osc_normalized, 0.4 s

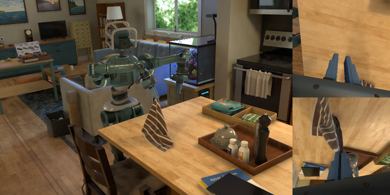R 623 -141 262, 41 21 -88, -49 87 -2, 2. L 465 178 182, 1 -20 -98, 100 0 1, 15. Base. Camera 1922 -1151 843, -77 55 -33, 60 80 -5

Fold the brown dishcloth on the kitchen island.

[-0.184, 0.162, 0.248, -0.043, 0.075, 0.310, 0.91, -0.046, 0.085, -0.009, 0.000, 0.000, -0.015, 0.73, 0.000, 0.000, 0.000]
